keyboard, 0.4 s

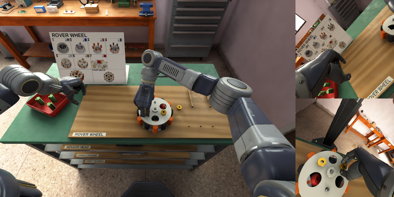R -1 537 343, 0 100 0, -30 0 -95, 18, tips 14 30 124, 24 62 125, 6 64 125, -10 43 55, -22 42 50. L -294 464 366, 0 100 0, -26 0 -96, 23, tips 15 -20 125, 15 -73 126, 7 -44 74, -10 -40 66, -21 -39 60. Base. Head 0 52. Camera 638, 0 79 61, 100 0 0

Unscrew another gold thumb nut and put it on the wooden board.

R> a1 r1 w1 q9 x14 thumb 0 -4 2 index 1 1 1 middle 0 1 0 L> x1
